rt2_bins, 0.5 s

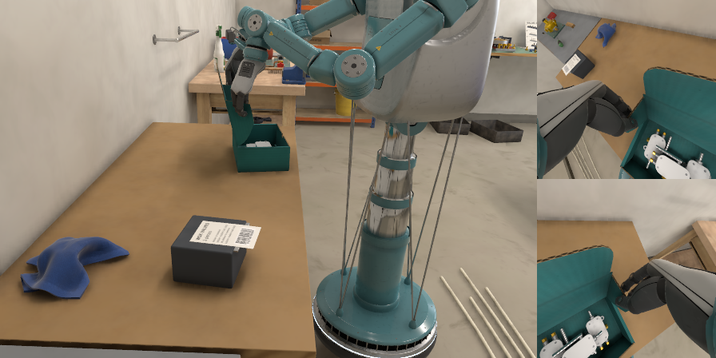R 516 -124 1036, -6 38 -92, 42 -83 -37, 0, tips 19 41 124, 24 57 126, 3 51 125. L 516 110 1035, -6 -39 -92, -44 -82 37, 0, tips 17 -39 124, 20 -53 125, 8 -53 125. Base. Camera 613 1261 1331, -14 -91 -40, -99 14 2

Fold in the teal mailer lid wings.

0 124 127 133 129 136 137 250 129 103 139 132 147 136 126 138 133 124 127 133 126 136 118 249 124 153 139 128 110 135 131 116 134 128 128 128
